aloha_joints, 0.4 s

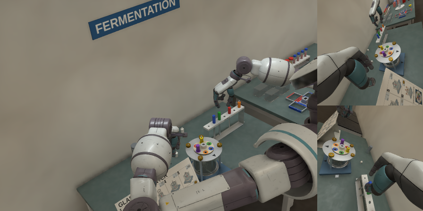R joints 66 52 -49 102 81 -68 -17, 698 -217 305, 1 0 -100, 56 83 0, 18, tips 22 31 153, 23 85 155, 8 54 93. L joints 82 71 -71 122 82 -56 2, 580 243 332, 0 1 -100, -67 74 1, 30, tips 22 -33 153, 34 -84 155, 9 -83 154. Torso joints 543. Base. Camera -386 929 1378, 70 -46 -55, -61 -78 -12
[1.423, 1.242, -1.243, 2.127, 1.431, -0.974, 0.038, 0.26, 0.022, -0.033, 0.153, 0.034, -0.084, 0.155, 0.009, -0.083, 0.154, 1.160, 0.908, -0.858, 1.779, 1.406, -1.192, -0.295, 0.15, 0.022, 0.031, 0.153, 0.023, 0.085, 0.155, 0.008, 0.054, 0.093, 0.543, 0.000, 0.000, 0.000]

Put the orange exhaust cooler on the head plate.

[1.423, 1.242, -1.243, 2.126, 1.431, -0.975, 0.038, 0.26, 0.021, -0.033, 0.153, 0.033, -0.084, 0.155, 0.009, -0.083, 0.154, 1.161, 0.927, -0.829, 1.542, 1.613, -1.263, -0.735, 0.15, 0.022, 0.031, 0.153, 0.023, 0.085, 0.155, 0.008, 0.054, 0.093, 0.543, 0.000, 0.000, 0.000]
